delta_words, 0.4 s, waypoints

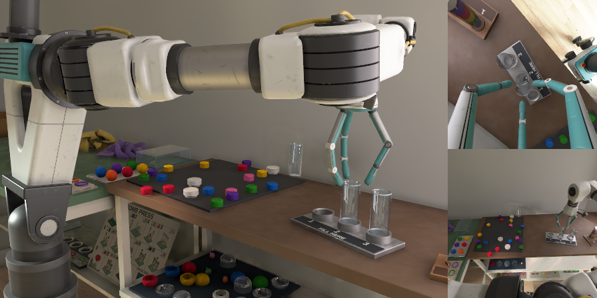R 267 265 938, 0 100 0, -89 0 46, 53, tips 0 -32 199, 29 17 200, -29 17 199. Base. Camera 388, 0 21 98, 100 0 0

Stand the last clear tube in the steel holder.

R left 24 up 25 away 160 tipaway 5 ccw 6 tipright 5 open 2t500498500i501500500m499500500 B500500500
